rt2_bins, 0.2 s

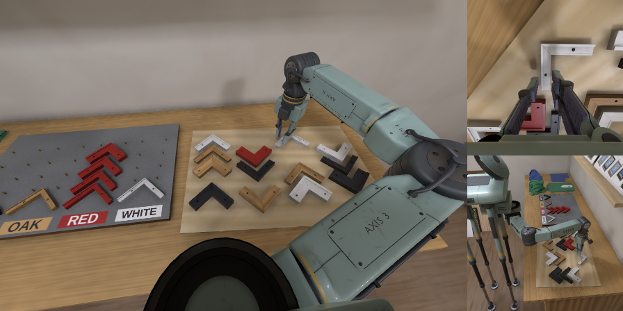R 699 -259 52, 0 0 -100, -76 -65 0, 24. Base. Head -8 50. Camera 232 -11 526, 64 -9 -77, -14 -99 0

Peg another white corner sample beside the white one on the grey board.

0 127 129 123 128 128 127 203 128 128 128 128 128
